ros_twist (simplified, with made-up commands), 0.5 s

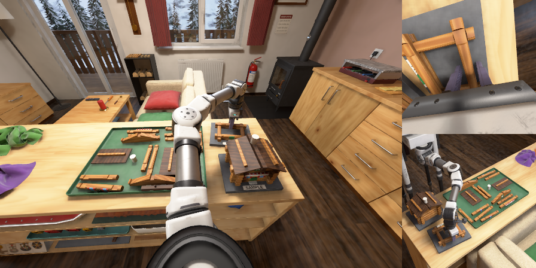R 875 -187 42, 0 1 -100, 99 -12 0, 34. Base. Camera 254 -1 529, 74 -1 -67, -2 -100 0

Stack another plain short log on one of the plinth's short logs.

twist: {linear: {x: -0.066, y: 0.126, z: 0.082}, angular: {x: 0.00, y: 0.00, z: 0.02}}
gripper: {position: 0.030}
cmd_vel: {linear: {x: 0.000, y: 0.000}, angular: {z: 0.000}}
